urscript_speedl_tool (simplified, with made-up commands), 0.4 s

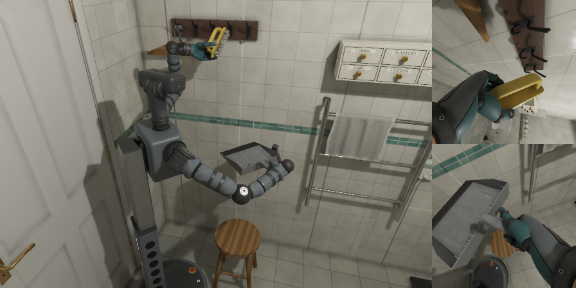R 229 888 1136, -69 66 30, 65 37 66, 0, tips 64 96 80, 22 41 79, 5 38 65, -10 38 59, -24 37 54. L -4 337 1487, 97 -17 -17, -24 -54 -80, 54, tips 16 -12 125, 21 -80 125, 4 -81 125, -12 -78 121, -28 -87 110. Camera 1939, 0 52 85, 100 1 0

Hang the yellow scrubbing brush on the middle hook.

right: speedl(in_tool([0.000, 0.000, 0.000, 0.00, 0.00, 0.00]), a=5)
right: rq_move(255)
right: set_thumb([0.000, 0.000, 0.000])
right: set_index([0.000, 0.000, 0.000])
right: set_middle([0.000, 0.000, 0.000])
right: set_ring([0.000, 0.000, 0.000])
right: set_little([0.000, 0.000, 0.000])
left: speedl(in_tool([0.173, 0.031, -0.071, 0.17, 0.53, -0.32]), a=5)
left: rq_move(152)
left: set_thumb([0.000, 0.000, 0.000])
left: set_index([0.000, 0.000, 0.000])
left: set_middle([0.000, 0.000, 0.000])
left: set_ring([0.000, 0.000, 0.000])
left: set_little([0.000, 0.000, 0.000])
